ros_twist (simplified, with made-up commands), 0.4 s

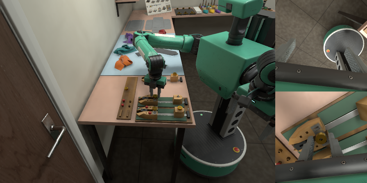R 509 -34 890, 0 0 -100, -69 72 0, 32. L 398 399 1058, 0 0 -100, 0 -100 0, 110. Base. Camera 828 599 1492, -25 -74 -63, -93 37 -7

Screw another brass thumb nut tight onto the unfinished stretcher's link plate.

right_twist: {linear: {x: -0.001, y: 0.000, z: -0.002}, angular: {x: 0.00, y: -0.02, z: 0.38}}
right_gripper: {position: 0.000}
left_twist: {linear: {x: 0.000, y: 0.000, z: 0.000}, angular: {x: 0.00, y: 0.00, z: 0.00}}
left_gripper: {position: 0.110}
cmd_vel: {linear: {x: 0.000, y: 0.000}, angular: {z: 0.000}}
